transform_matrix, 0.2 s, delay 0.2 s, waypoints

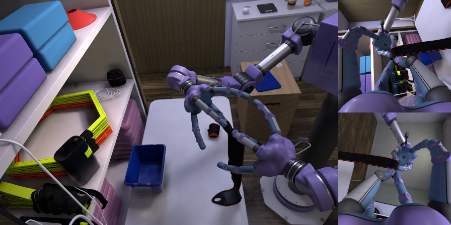R 707 -88 553, 0 98 -18, 67 13 73, 0, tips 0 -10 182, 115 0 177, -1 8 183, -116 0 177. L 707 -14 553, 0 -98 -18, -67 13 -73, 0, tips 0 10 180, 115 0 177, 0 -9 180, -116 0 177. Camera 1078 303 1140, -30 -66 -69, -83 54 -15
right matrix: -0.739 0.674 0.000 0.707 0.120 0.132 0.984 -0.088 0.663 0.727 -0.179 0.553; gripper: 0.000; thumb: 0.000 -0.010 0.182; index: 0.115 0.000 0.177; middle: -0.001 0.008 0.183; ring: -0.116 0.000 0.177
left matrix: -0.742 -0.670 0.004 0.707 -0.126 0.134 -0.983 -0.014 0.658 -0.730 -0.183 0.553; gripper: 0.000; thumb: 0.000 0.010 0.180; index: 0.115 0.000 0.177; middle: 0.000 -0.009 0.180; ring: -0.116 0.000 0.177

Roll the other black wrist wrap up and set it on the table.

right matrix: -0.397 0.918 0.001 0.709 0.174 0.075 0.982 -0.088 0.901 0.390 -0.189 0.550; thumb: 0.000 0.004 0.174; middle: 0.000 -0.010 0.174
left matrix: -0.394 -0.919 0.001 0.709 -0.176 0.074 -0.982 -0.013 0.902 -0.387 -0.191 0.550; thumb: 0.000 0.000 0.174; middle: 0.000 0.005 0.172
